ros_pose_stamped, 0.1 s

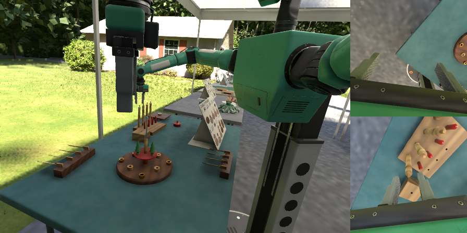R 589 -581 209, 0 1 -100, -98 -21 0, 35. L 588 368 450, 0 0 -100, 0 -100 0, 110. Base. Camera 564 685 515, -17 -94 -30, -98 15 8
right_pose: {position: {x: 0.5887, y: -0.5806, z: 0.2092}, orientation: {x: -0.779, y: 0.627, z: 0.004, w: 0.001}}
right_gripper: {position: 0.0346}
left_pose: {position: {x: 0.5885, y: 0.3684, z: 0.4502}, orientation: {x: -1.000, y: 0.000, z: 0.001, w: 0.000}}
left_gripper: {position: 0.1100}
base: {forward: 0.0000, left: 0.0000, turn_left: 0.000}

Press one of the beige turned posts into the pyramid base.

right_pose: {position: {x: 0.5888, y: -0.5817, z: 0.1912}, orientation: {x: -0.776, y: 0.630, z: 0.000, w: 0.000}}
left_pose: {position: {x: 0.5886, y: 0.3683, z: 0.4501}, orientation: {x: -1.000, y: 0.000, z: 0.001, w: 0.000}}
